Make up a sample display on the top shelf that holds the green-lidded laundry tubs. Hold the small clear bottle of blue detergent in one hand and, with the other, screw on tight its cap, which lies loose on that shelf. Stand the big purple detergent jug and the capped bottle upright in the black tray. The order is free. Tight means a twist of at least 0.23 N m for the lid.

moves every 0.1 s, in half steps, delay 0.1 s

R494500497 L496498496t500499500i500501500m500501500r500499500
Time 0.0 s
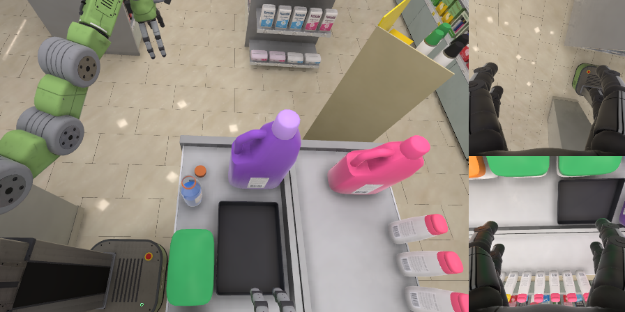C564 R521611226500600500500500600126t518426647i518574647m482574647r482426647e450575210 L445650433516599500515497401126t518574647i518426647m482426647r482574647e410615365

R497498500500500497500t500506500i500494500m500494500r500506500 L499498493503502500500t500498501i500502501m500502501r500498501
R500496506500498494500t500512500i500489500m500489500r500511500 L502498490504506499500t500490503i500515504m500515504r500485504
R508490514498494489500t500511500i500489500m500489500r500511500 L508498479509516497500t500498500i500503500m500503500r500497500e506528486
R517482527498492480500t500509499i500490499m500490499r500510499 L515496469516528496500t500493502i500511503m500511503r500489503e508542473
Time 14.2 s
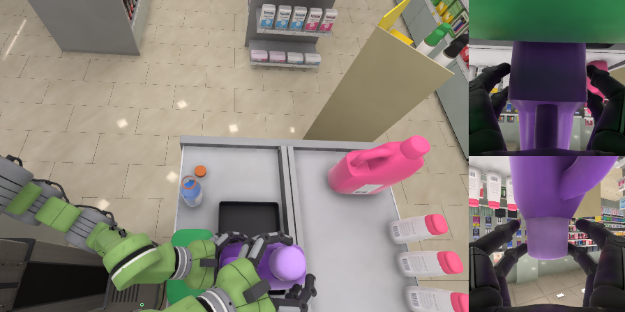C564 R532613256578549539454501589074t520457646i518547647m482531646r482465646e454653221 L514656256578562498501501600098t519558646i518444647m482444646r482558646e417674278

Rt499495501i500509499m500519500r500486500 Lt500506500i500491500m500492500r500508500
Rt499499501i500504500m500512500r500492500 Li500495500r500503500
Rt499502500i500499500m500504500
Ri500495500r500501500 Lt500499500
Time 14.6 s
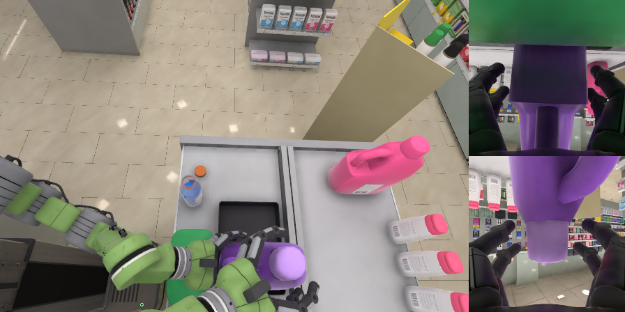C564 R532614256577550539454501589088t519450647i518555646m482548647r482451646e454653221 L514657256578562498501502600115t519566646i518435647m482435647r482566646e417675278

Ri500494500
Rm500499500
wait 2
Ri500499500
hold
R496498501 L499498501
hold
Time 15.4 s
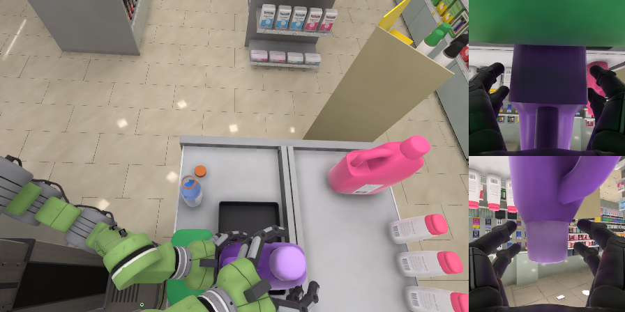C564 R532614256577550539454501589080t519452646i518549646m482548647r482452646e454653221 L514657256578562498501502600114t519565646i518435647m482435647r482565646e417675278

hold
R497496500
hold
Lt500497500i500502500m500503500r500496500
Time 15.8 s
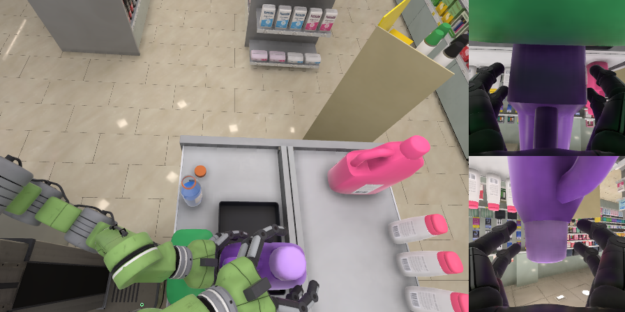C564 R532614256577550539454501589080t519452646i518548646m482548647r482452646e454653221 L514657256578562498501502600114t519565646i518435647m482435647r482565646e417674278

R492496497 L492496500t500492500i500508500m500508500r500491500
R485492492 L483492499t500498500i500500499m500499500r500501500
R471484486 L467484500t500503500i500498500
R457478480 L452476501
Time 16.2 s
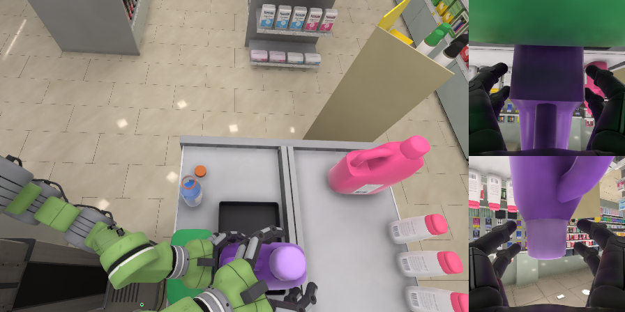C564 R531613255577550539454501589080t519452646i518548646m482548647r482452646e454653221 L512656256578562498501502600106t519561647i518438647m482438647r482562646e417674278

R446474477 L439470505499498499500t500503500i500498500
R441474478501498499500 L433466510494494497500t500496500i500503500m500503500r500496500
R444480490504496499500 L434464523485486495500t500490500i500509500m500509500r500490500
R449490504506496500500 L439464538478478494500t500488500i500512500m500512500r500487500
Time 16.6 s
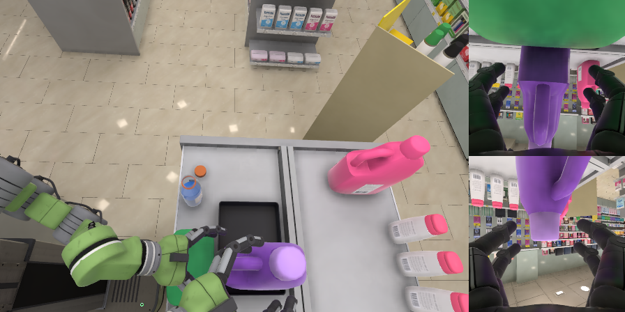C564 R519608251577549541453500588080t519452646i518548646m482548647r482452646e452652219 L499649258580560498498505600109t519562647i518437647m482437647r482563646e410674279

R450498517508494500500 L448464559471468489500t500491500i500512500m500512500r500487500
R450502525511490500500 L455464575464460487500t500495500i500512500m500512500r500487500
R450504528513488502500 L465466582459456486500t500497500i500512500m500512500r500487500
R451508527511488503500 L473468588461452484500t500496500i500512500m500512500r500487500
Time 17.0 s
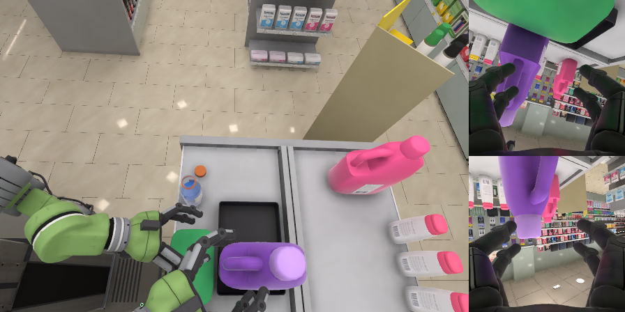C564 R509608255575545548448494585080t519452646i518548646m482548647r482452646e449655220 L489641272584554504476531592083t519551647i518452647m482452647r482547646e405676283

R452512528510484505500 L481472591461450484500t500493500i500510500m500510500r500495500
R457514530510482507500 L485478593460450483500t500491500i500505500m500505500r500495500
R462520530510482510500 L488482596461452482500t500491500i500504500m500504500
R466526531508482512500e499510496 L490486597461454482500t500501500r500498500e513510523
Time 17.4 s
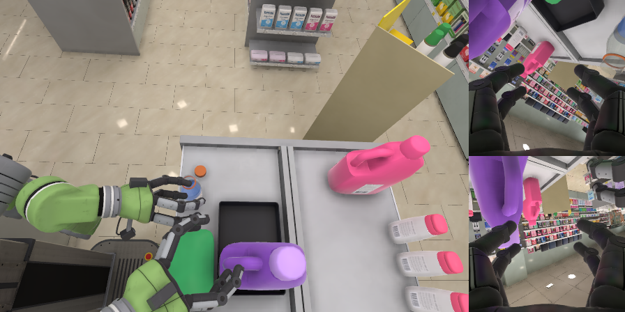C564 R499611262567544560440485578080t519452646i518548646m482548647r482452646e447659220 L485636292586546520453560565064t519543647i518462647m482462647r482538646e406679286

R468530533507480510500 L490492597460456480500t500493499i500515498m500515498r500485498
R469536534505480509500 L488502596460456480500t500498500i500501500m500501500r500499500
R472540534503482509500 L487514592458456482500t500495500
R470542536500486508500 L487524586455458484500i500493501
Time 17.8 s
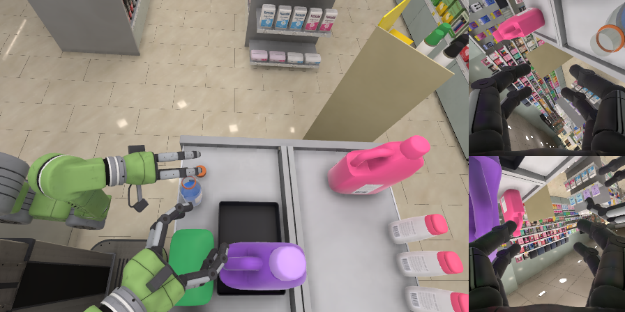C564 R492619270554545571431477568080t519452646i518548646m482548647r482452646e446665220 L483635314584543534448582526052t519538646i518469646m482469646r482531646e409682292

R469544537497490506500 L488538575452458487500
R468548539494492503500 L486548565451458488500
R466548540492496500500 L487556556449460493500
R465548541490500498500 L487562550448460497500
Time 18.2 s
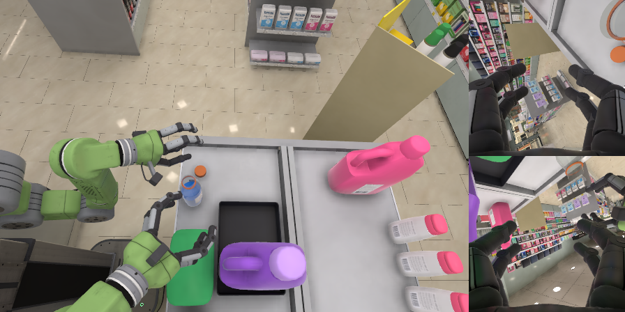C564 R486629279548549573427476564080t519452646i518548646m482548647r482452646e440672224 L481645330576549542456587479056t519536647i518464647m482465647r482535646e411687298

R460550542489504497500 L489564541449458501500
R459550544486506494500 L489562535449458504500
R460546545485508492500 L488560528449460507500
R460544545485510490500 L488558522447462508500
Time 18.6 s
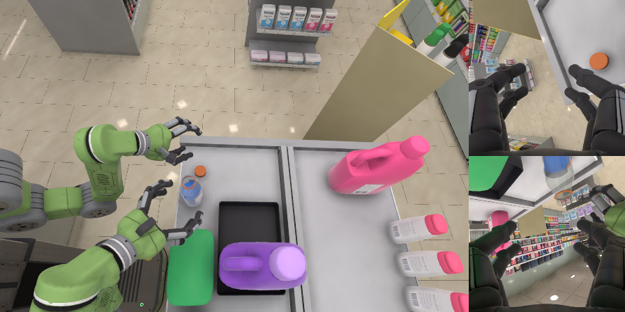C564 R478640289552554566428485568080t519452646i518548646m482548647r482452646e429679231 L479659340563566541469569435056t519536647i518464647m482465647r482535646e410688303

R460542542485510490500e448526535 L489552518450466508500e484472512
R465538538486508491500e454522530 L492544515459470508500e484470509
R475526526490506493500e465512519 L493530510470478506500e491478505
R483516514494504497500e480508511 L494516503481486504500
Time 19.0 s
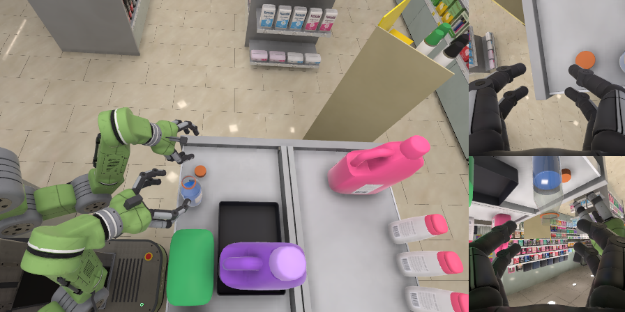C564 R471649298560557556432498574080t519452646i518548646m482548647r482452646e417684238 L477671344549582528485540410056t519536647i518464647m482465647r482535646e407683305

L496508498491494503500
hold
R499498499
R497498500499500499500
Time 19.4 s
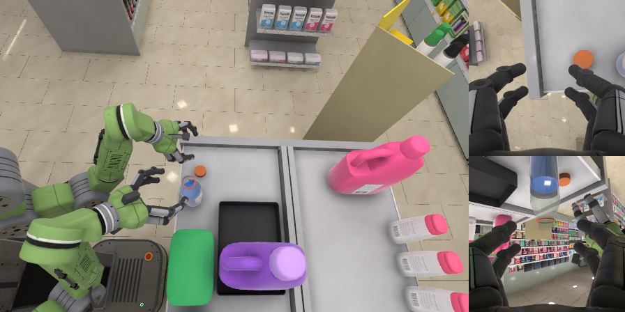C564 R470651299561557555434499575080t519452646i518548646m482548647r482452646e414685239 L476673344546585525488534407056t519536647i518464647m482465647r482535646e406681306

hold
hold
R501514499t500502500i500497500m500497500r500503500
R507534502t500503500i500494500m500494500r500506500
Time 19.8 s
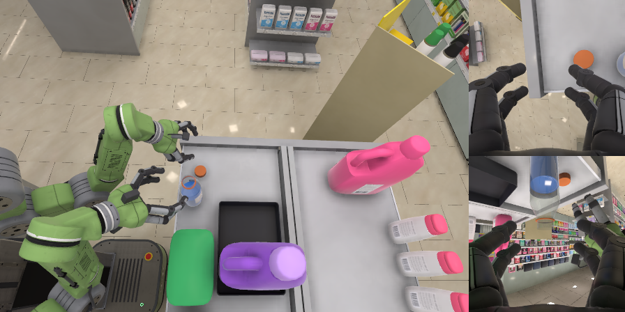C564 R470651300561557554434500575080t519452646i518548646m482548647r482452646e414685240 L476673344547585525488534407056t519536647i518464647m482465647r482535646e406681306

R514560509t500514499i500478498m500478498r500522498
R519580515t500502500i500498500m500498500r500502500
R521582516503500500500
R521574519
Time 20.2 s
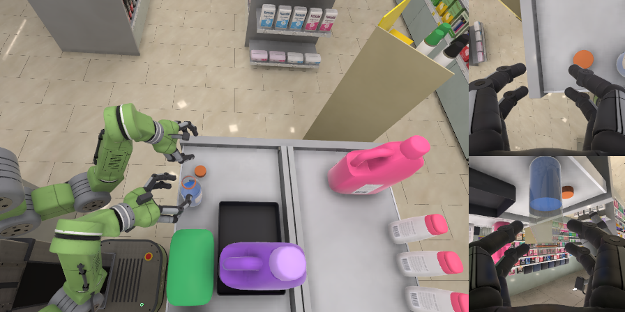C564 R474666302561558554434500575061t519460646i518537646m482537646r482463646e411692234 L476673344547585525488534407056t519536647i518464647m482465647r482535646e406681306

R522558521
R522540521m500502500r500498500
R516524515
R511514509
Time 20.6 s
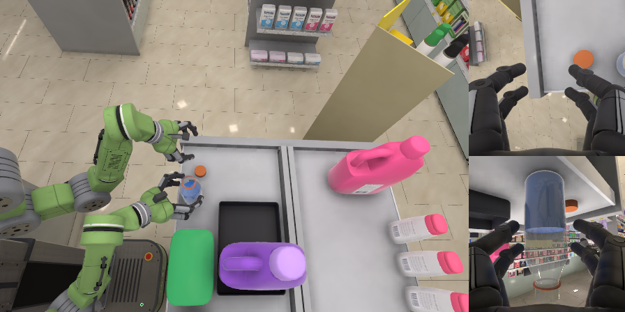C564 R479677307561557555434499575071t519456646i518543646m482543647r482457646e409696230 L476673344547585525488534407056t519536647i518464647m482465647r482535646e406681306

R504506502
hold
R497498497
Rt500503500i500497500m500497500r500503500
Rt500505500i500495500m500495500r500505500
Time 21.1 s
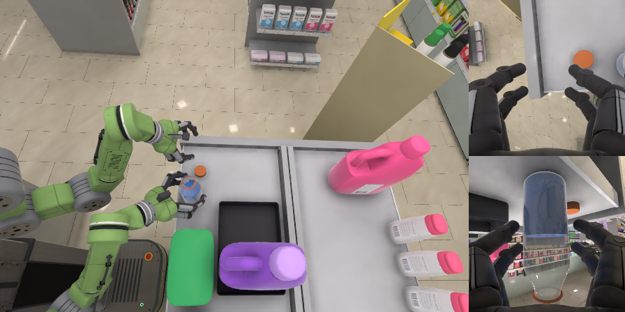C564 R480679308561557555434499575071t519456646i518543646m482544647r482456646e409697230 L476673344547585525488534407056t519536647i518464647m482465647r482535646e406681306

Rt500505500i500495500m500495500r500505500
Rt500505500i500495500m500495500r500505500
Rt500505500i500495500m500495500r500505500
Rt500505500i500495500m500495500r500505500
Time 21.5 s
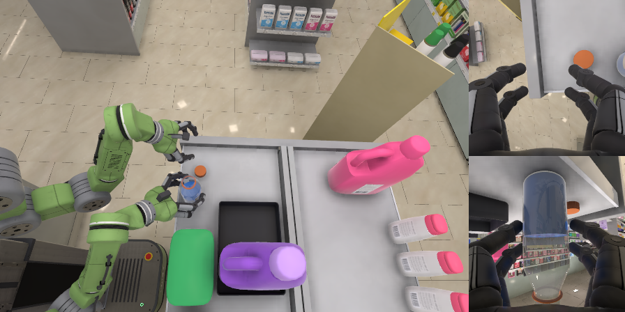C564 R480679308561557555434499575060t519462647i518538646m482538647r482462646e409697230 L476673344547585525488534407056t519536647i518464647m482465647r482535646e406681306

Rt500499500i500495500m500495500r500505500
Rt500499500i500501500m500495500r500505500
Rt500501500i500499500m500499500r500501500
Rt500516497i500480495m500480495r500520495
Rt500529492i500460486m500462486r500539486
Rt500538485i500449476m500450475r500550475
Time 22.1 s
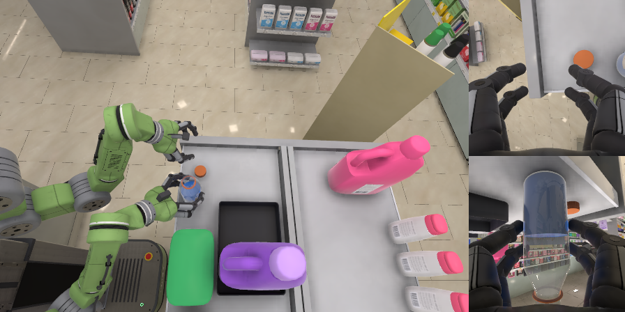C564 R480679308561557555434499575055t519464647i518535646m482533647r482466646e409697230 L476673344547585525488534407056t519536647i518464647m482465647r482535646e406681306

hold
hold
R499492499r500547477
R499484499
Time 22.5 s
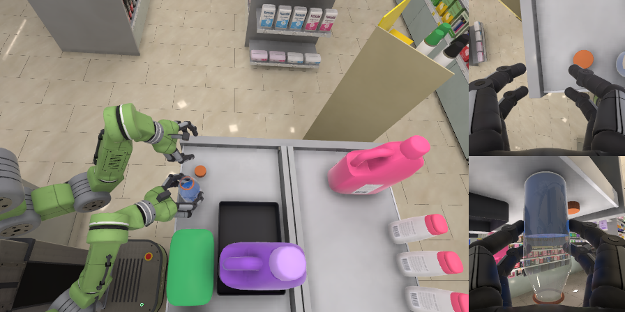C564 R480679308561557555434500575052t519466646i518534646m482531646r482469645e409697230 L476673344547585525488534407056t519536647i518464647m482465647r482535646e406681306

R503468497
R510456496500502497500 L497498497503502497500
R523450498502504496500 L496498493504504496500
R538448500502506493500 L496500490506506495500
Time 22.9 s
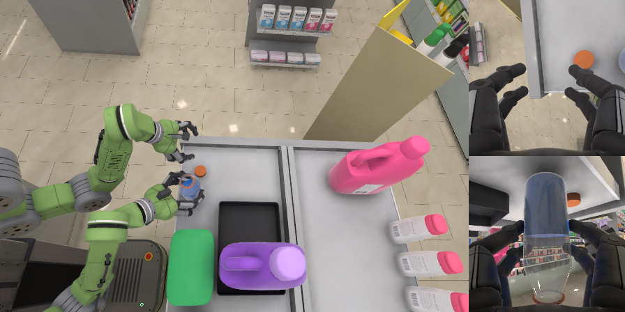C564 R482673308562557554434500575052t519466646i518534646m482531646r482469645e412694233 L476673344547584526488535407056t519536647i518464647m482465647r482535646e406682306

R552452503503508492500 L500502486504510496500
R562456505503510489500 L505504485503510497500
R568462505503510486500 L509508483499510501500
R571464502503512486500 L511512482497508506500
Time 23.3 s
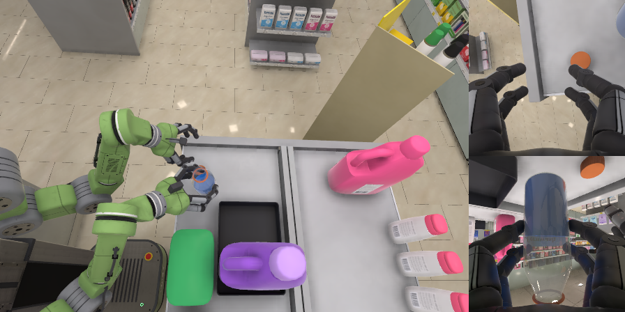C564 R494663309568552551438503579052t519466646i518534646m482531646r482469645e418688238 L477674342551582525483539409056t519536647i518464647m482465647r482535646e406686305

R571464497503514483500 L513516479494506511500
R572464493503514483500 L515520478492504515500
R573466490503512483500 L512520475491502517500
R571464488503510483500 L511520471489498518500
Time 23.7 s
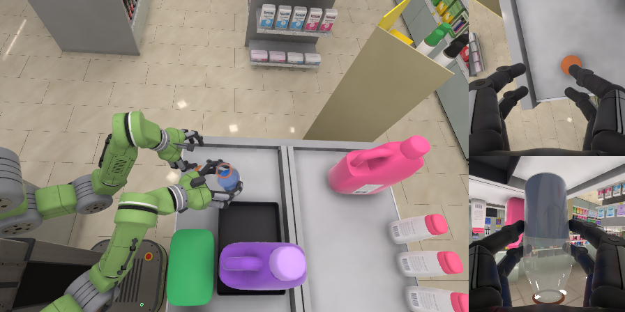C564 R508657310577545546446507584052t519466646i518534646m482531646r482469645e424682240 L480677339547586520477534409056t519536647i518464647m482465647r482535646e407683305

R564468489505510485500 L508516471489494518500
R555474492503508486500 L504512472488492517500
R540480493502506490500 L501508477490494512500
R523486495502504493500 L498504486493496507500
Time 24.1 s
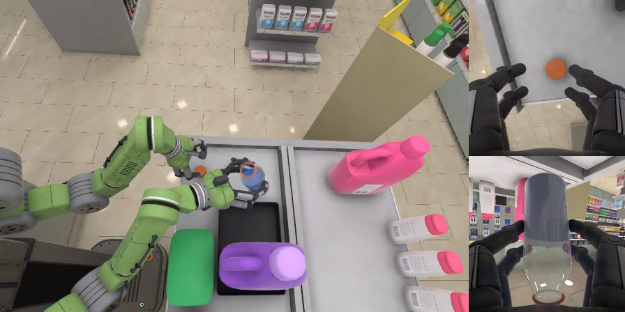C564 R526649308585534540454511588052t519466646i518534646m482531646r482470645e430677241 L483682332532594513476522405056t519536647i518464647m482465647r482535646e408675303

R510492496 L496500493497496503500
R500496497 L496498496
hold
hold
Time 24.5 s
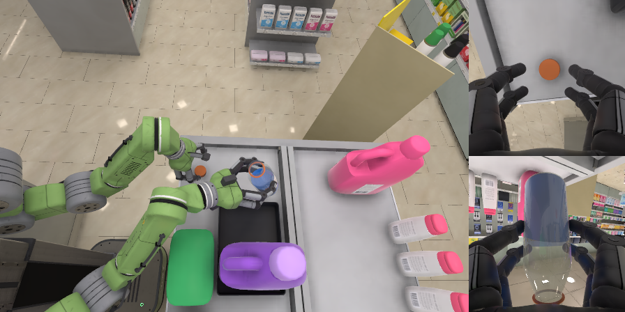C564 R530648308587531539456512589052t519466646i518534646m482531646r482470645e431676241 L483683330529595511478518404056t519536647i518464647m482465647r482535646e408672302

hold
hold
R496496496
R497496494 L499498496
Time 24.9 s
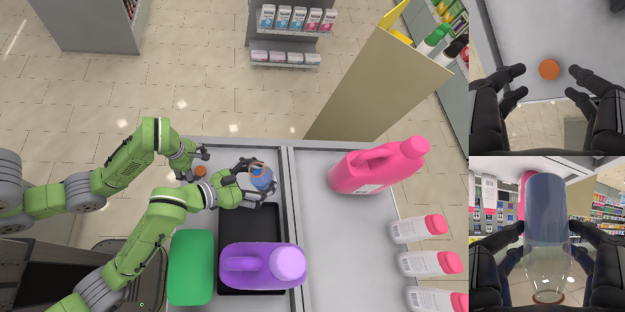C564 R530648308587531539456512589052t519466646i518534646m482531646r482470645e431676241 L483683330529595511478518404056t519536647i518464647m482465647r482535646e408672302

hold
Ri500449476r500546478
hold
hold
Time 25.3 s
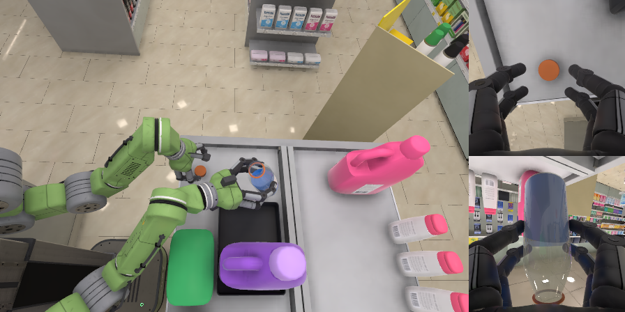C564 R530648307587531539456512589052t519466646i518534646m482531646r482469645e431676241 L483683330529595511478518404056t519536647i518464647m482465647r482535646e408672302

L499502499498500504500t500495500i500505500m500505500r500496500
L503510500495500510500
L508520503494502517500t500499500i500502500m500502500r500498500
L511528503491502522500t500493499i500511498m500511498r500489498
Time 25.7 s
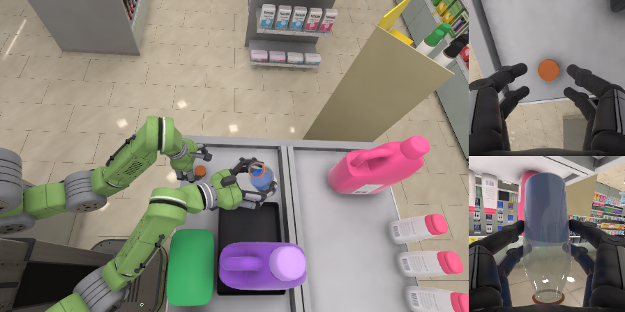C564 R530648307587531539456512589052t519466646i518534646m482531646r482469645e431676241 L483684330525596510477516404050t519533647i518467647m482467647r482533646e409670303

L510530502491500522500t500499500i500501500m500501500r500499500
L506528500492500521500t500494499i500508498m500508498r500493499
L501524499494500517500t500502501i500496501m500496501r500504501
L499520499495500513500r500503501
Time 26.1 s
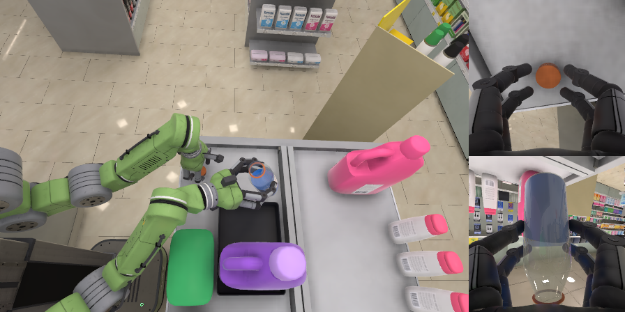C564 R530648307587531539456512589052t519466646i518534646m482531646r482469645e431676241 L485691331508600503474505403041t519529646i518472646m482473646r482528646e415663305

L497516497497500508500
L497510497498500504500t500501500i500498500
hold
hold
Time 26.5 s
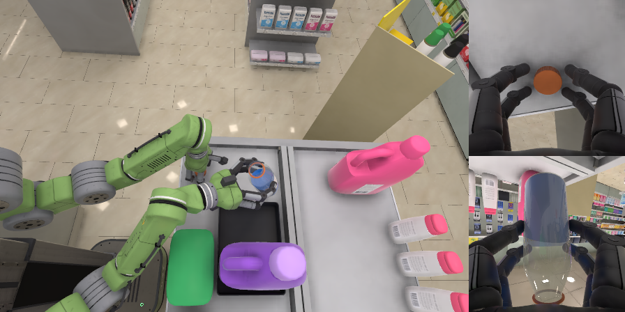C564 R530648307587531539456512589052t519466646i518534646m482531646r482469645e431676241 L486695331501600500474500403045t519531647i518469647m482470647r482530647e418661306

Lm500499500
Lt500497500i500503500m500503500r500497500
Lt500491500i500509500m500508500r500492500
Lt500487500i500512500m500512500r500488500
Lt500487500i500512500m500512500r500488500
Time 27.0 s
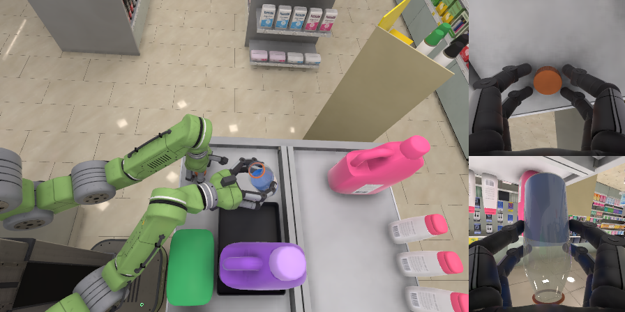C564 R530648307587531539456512589052t519466646i518534646m482531646r482469645e431676241 L486695331500600500474500403040t519528647i518472647m482472647r482529647e418661306

Lt500494500i500505500m500505500r500493500
Lt500497500i500505500m500505500r500495500
Lt500494498i500508498m500508498r500493498
Lt500485494i500521492m500521492r500480492
Lt500477489i500531484m500531484r500470485
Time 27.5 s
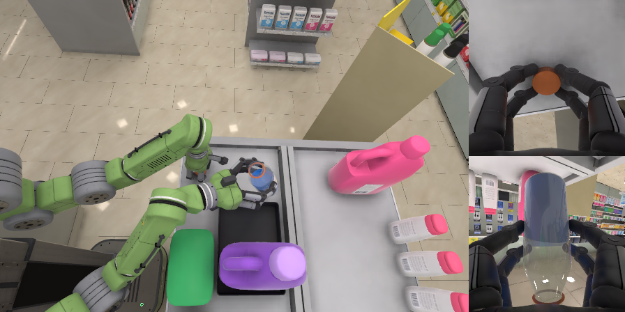C564 R530648307587531539456512589052t519466646i518534646m482531646r482469645e431676241 L486695331501600500474500403019t519517647i518481647m482481647r482519647e418661306

Lt500481491i500527487m500527487r500474487
Lt499484493i500523490m500523490r500477490
Lt499486494i500521491m500521491r500479491
Lm500520491r500480491
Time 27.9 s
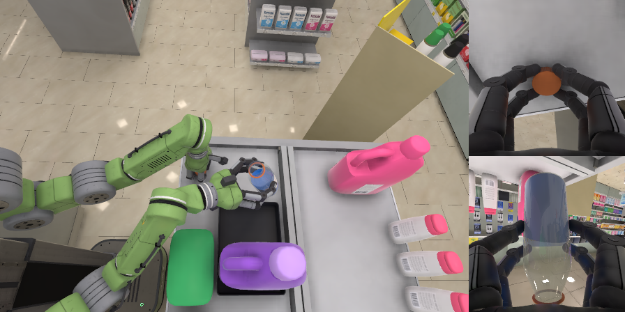C564 R530648307587531539456512589052t519466646i518534646m482531646r482469645e431676241 L486695331501600500474500403014t520514646i518484646m482484646r482516646e418661306

Ri501449476m501453476r501546479 Lt499487494i500520491m500520492r500480492
L497494497501500499500r500481492
L497486497503500494500
L500468500506502486500
L504452504509504478500
L517438512515508472500
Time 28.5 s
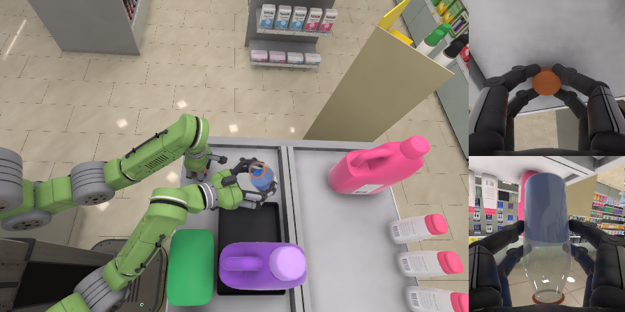C564 R530648307587531539456512589052t519466646i518534646m482531646r482469645e431676241 L486692331506600502474503404014t520514646i518484646m482483646r482517646e416662305

L528430518518510469500
L536422518518512469500
L542416518518512472500
L543414514518512478500
